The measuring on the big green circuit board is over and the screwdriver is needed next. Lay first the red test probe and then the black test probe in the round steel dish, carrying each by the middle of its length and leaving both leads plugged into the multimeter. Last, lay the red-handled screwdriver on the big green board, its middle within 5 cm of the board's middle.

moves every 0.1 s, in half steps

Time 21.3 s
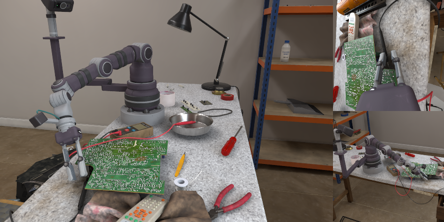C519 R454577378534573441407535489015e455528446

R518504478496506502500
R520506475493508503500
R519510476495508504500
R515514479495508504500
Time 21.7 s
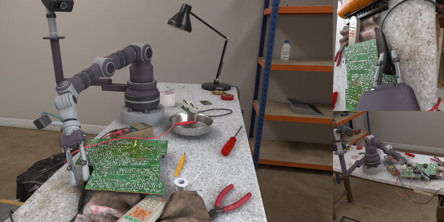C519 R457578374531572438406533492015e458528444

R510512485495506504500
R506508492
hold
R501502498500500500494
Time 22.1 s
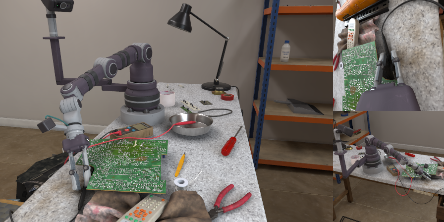C519 R459579373528571435405531494015e459528443

hold
R500500500
hold
hold
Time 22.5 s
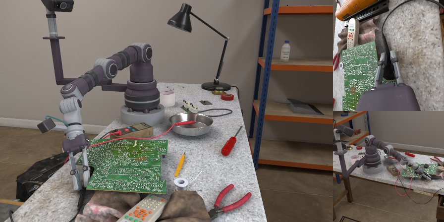C519 R459579373528571436405531494010e459529443

R498500499500500510500
R497500498500498522500
R495500497499496533500
R491498496497496539500
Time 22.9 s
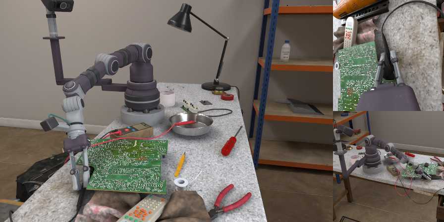C519 R458579372522573436403523493010e461524442

R489498498496496541500
R489498498496496538500
R492498497496498527500
hold
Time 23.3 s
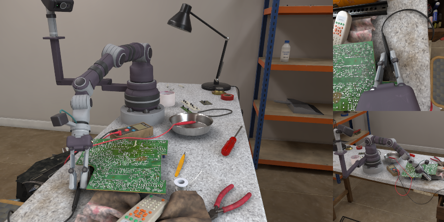C519 R457579372508575434401502490010e467518439

hold
R500500500501500503500
hold
hold
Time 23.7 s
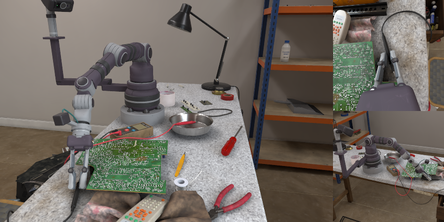C519 R457579372506575434400500490010e468518439

hold
R500500500500500500506
hold
hold
hold
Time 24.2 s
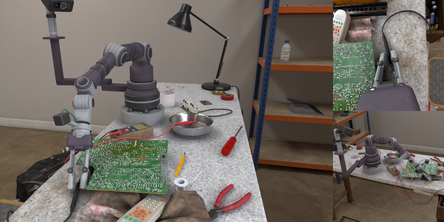C519 R457579372506575434400499490015e468518439

hold
hold
R501502498503500499500
R501504496510500500500
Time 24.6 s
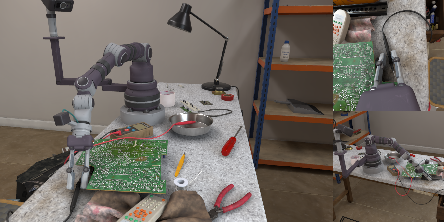C519 R457579372506575435400500490016e468518439

R502508494514500500500
R502508494516500501500
R501506496514500500500
hold
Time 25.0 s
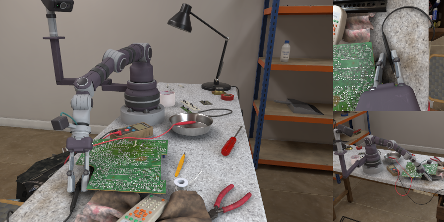C519 R457580371506580441400500490016e467523440

hold
hold
R500502500500500500484
hold
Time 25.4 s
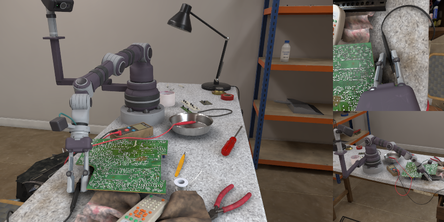C519 R457580371506582442400500490016e466525440

hold
hold
hold
hold
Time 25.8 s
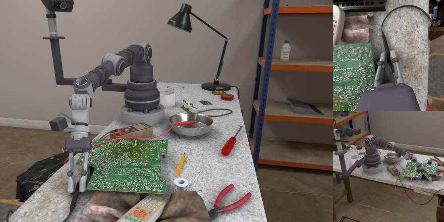C519 R457580370506581442400500490010e466525440

hold
hold
R502488497497500501500
R503470492494500498500
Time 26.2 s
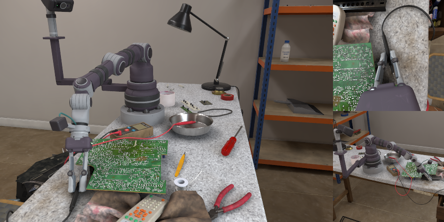C519 R457579370506581442400500490010e466525440

R504442488493500500500
R500420490491500499500
R488400499495506494500
R473394511496514485500
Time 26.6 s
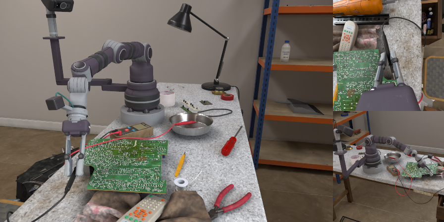C519 R456567369506579439400502492010e467516440

R455410523497524476500
R447434531496530471500
R446456540495534468500
R452468549497536466500
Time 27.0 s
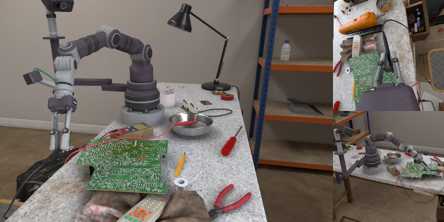C519 R448556374508576436402517508010e463506444

R464474560498536464500
R477474569498536464500e501440534
R491474581499536463500
R502472589499536463500
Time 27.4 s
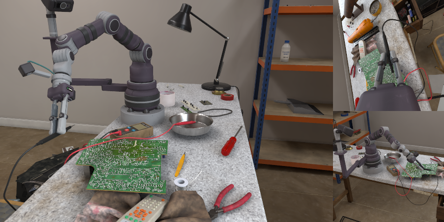C519 R444551386510573433411536526010e462496449

R519472600502536465500
R536472607504538469500
R562476608511536476500
R584482604518534488500
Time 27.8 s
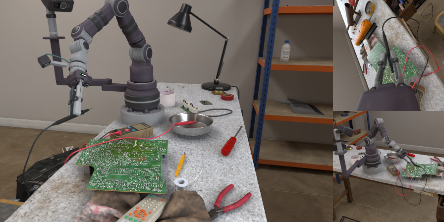C519 R450547402508573432425549545010e467484459

R608490594526530501500
R621498586531524512500
R627504580531518519500
R626506577526512523500
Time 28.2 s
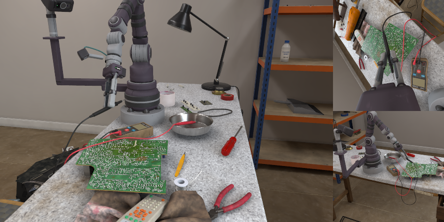C519 R470546416495583445430537562010e479475474

R625504576519508522500
R623504575511504520500
R623504575506500516500
R623506575503496514500
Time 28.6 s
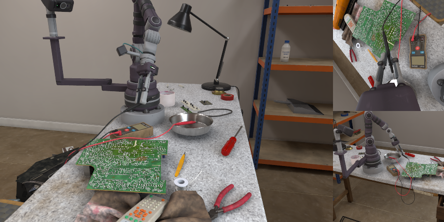C519 R490547428485586450429525565010e483474482

R622508577501494513500
R624512578499492512500
R625516579498490511500
R624524578497490508500
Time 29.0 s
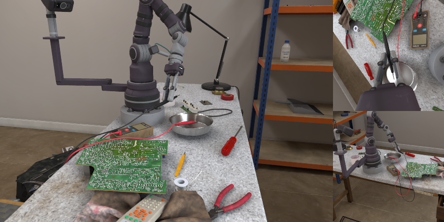C519 R509549440481584449424520562010e490475479

R618534576497488508500e602544451
R605546570497488508500e611562452
R586558559499490509500e609576458
R565566547500492507500e596582469
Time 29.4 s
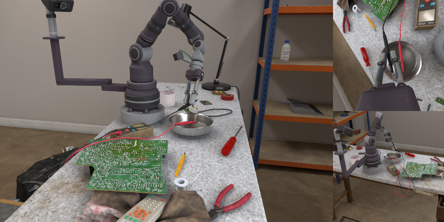C519 R525556450480582446420517557010e507483472

R540566530500494507500e575576476
R524560519499494504500e554566479
R510540510e530544484
R504522505
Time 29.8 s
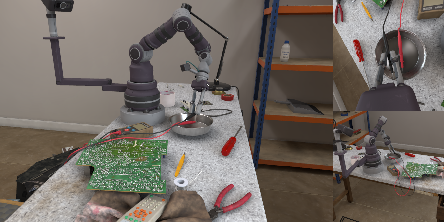C519 R529565453479581445418515555010e517494468

hold
hold
hold
R502516501
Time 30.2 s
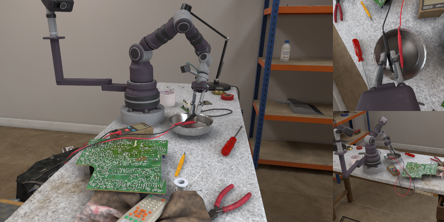C519 R529565454479581446418516554010e518495468

R504534505e518534491
R504542505e521544488
R502538504e518542488
R501526503e510526492
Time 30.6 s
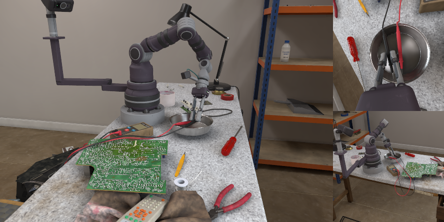C519 R530571454479581445418516554010e521501466

hold
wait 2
R500500500
hold
R500500500500500500511
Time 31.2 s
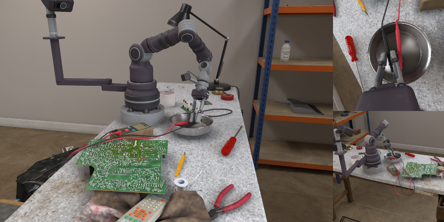C519 R530572454479581445418516554010e521502466

hold
hold
hold
hold
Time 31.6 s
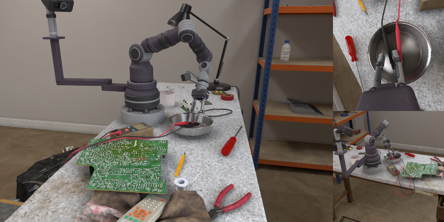C519 R530573454479581445418516554021e521502466

hold
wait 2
R502478497500498500500
R505454493500496500500e480458508
R516428480498494499500e469440510
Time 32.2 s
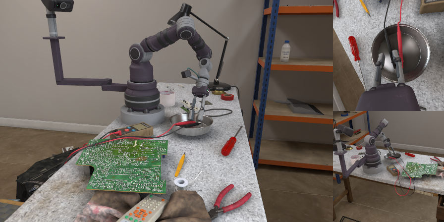C519 R530568454480581445417516553021e520500466

R529418462498490499527e464436517
R551428436497486498500e473456511
R569448414497484498500
R580476402495482497500
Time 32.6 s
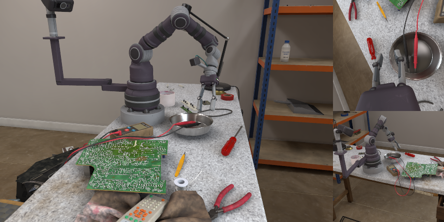C519 R538558444485581443414517547035e516492468

R581502400495484497500
R571524411495486497500
R560538423497488498500
R545546441
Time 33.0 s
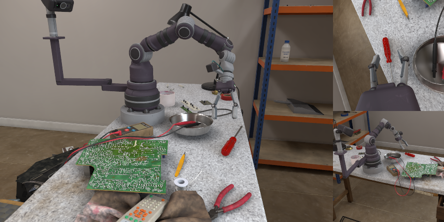C519 R549561430490580441411518541048e520500466

R531546458e522572481
R519536476
hold
hold
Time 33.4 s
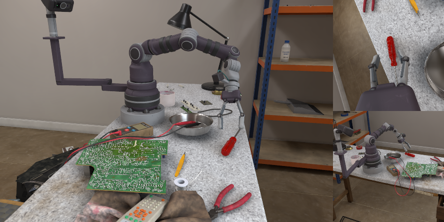C519 R552566426491580441410519540048e523509464

hold
hold
R498522496497500501500
R497540491
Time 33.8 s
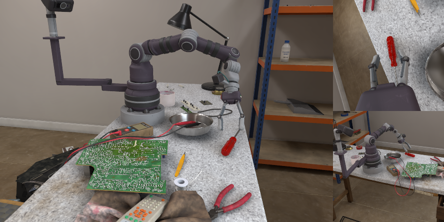C519 R552568425491580440410519539048e523509464

R496556488
R497556486
R498550489500498500500
R498538492
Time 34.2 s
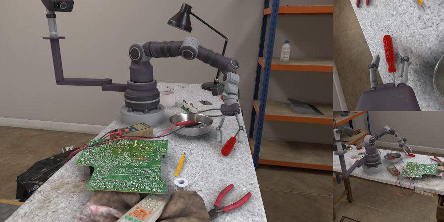C519 R552577423491579439410519539048e524516463

R499524494
R499512497500500500500
hold
R500502500500500500460
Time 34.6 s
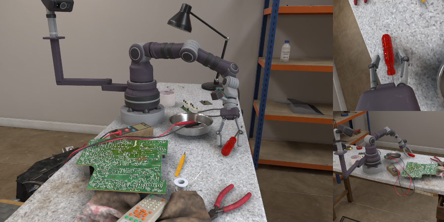C519 R552579423491579439410519539048e524518463

R500500500500500500460
R500500500500500500460
R500500500500500500460
R500500500500500500463
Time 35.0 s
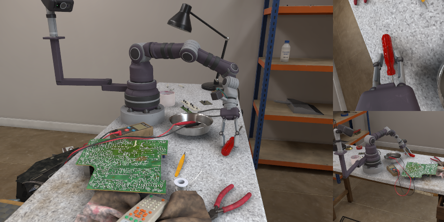C519 R552579423491579439410519539025e524518463

hold
hold
hold
hold
hold
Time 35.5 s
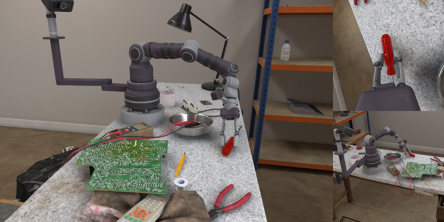C519 R552579423491579439410519539024e524518463

R498478499
R495452497500498500500
R486420488
R474400477498496499500
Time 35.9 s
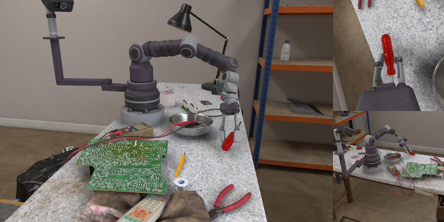C519 R551573422491579440410519538024e523513462

R453396458495494497500
R432404441493492495500
R411426424492492494500
R399448414492492494500
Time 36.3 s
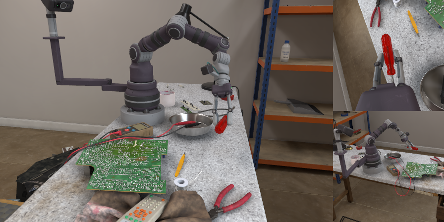C519 R542557414496578437409523534024e511498455

R391468411493492495500
R386480412493492495500
R381488416495492497500
R377490418497492498500
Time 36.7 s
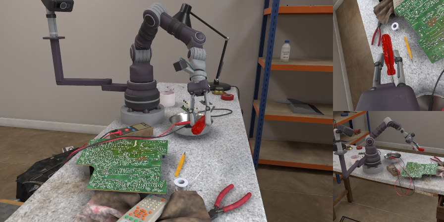C519 R524553400501576435408526528024e495490451

R374494423499492502500
R370496428501494503500
R367502435504494505500
R365506441505494506500
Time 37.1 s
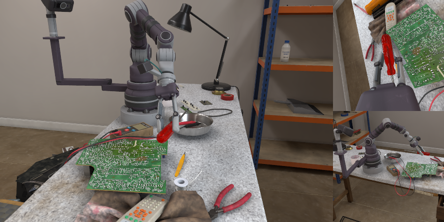C519 R504553388504576435407526525024e482489450

R371514448504494508500
R380524452504496508500
R399536460504496508500
R419548469
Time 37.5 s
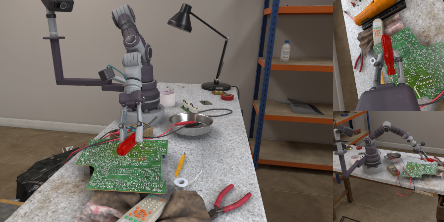C519 R484556379502578438405521523024e473493447

R446554480502498504500
R469552488
R486538495502500501500
hold
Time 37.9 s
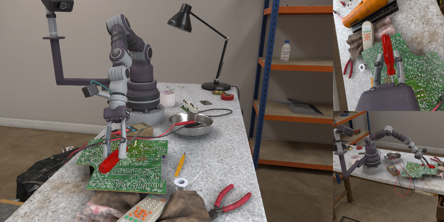C519 R477564377502579438404519522024e470499444

hold
hold
hold
R501512498
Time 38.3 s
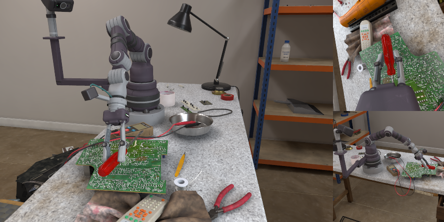C519 R477565377502579439404519522024e470500444

R501522498
R500528500
R502526501
R502518501
